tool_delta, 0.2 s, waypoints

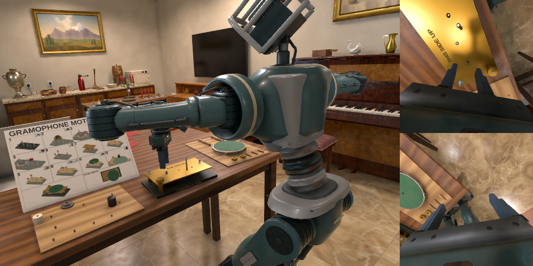R 391 297 1227, 0 100 0, 100 0 7, 101. L -160 377 907, 0 100 0, -11 0 -99, 42. Base. Camera 1272, -2 28 96, 100 6 0

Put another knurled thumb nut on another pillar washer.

R500500499 L510458500500500481500 B500500500
